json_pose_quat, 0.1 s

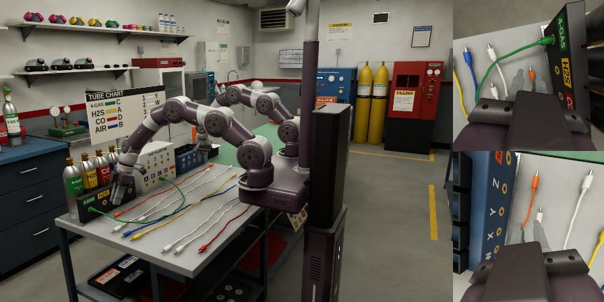R 602 -283 81, 23 -32 -92, -92 -38 -10, 23. L 605 336 83, 20 32 -93, 92 -39 6, 23. Base. Camera -385 1137 623, 49 -83 -28, -87 -50 -2
{"right": {"position": [0.602, -0.283, 0.081], "rotation": [0.066, 0.809, -0.553, 0.189], "gripper": 0.023}, "left": {"position": [0.605, 0.336, 0.083], "rotation": [0.082, -0.817, -0.544, -0.174], "gripper": 0.023}, "base": [0.000, 0.000, 0.000]}

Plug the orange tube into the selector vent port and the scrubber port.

{"right": {"position": [0.613, -0.341, 0.074], "rotation": [0.083, 0.735, -0.640, 0.209]}, "left": {"position": [0.613, 0.326, 0.075], "rotation": [0.093, -0.761, -0.614, -0.189]}}
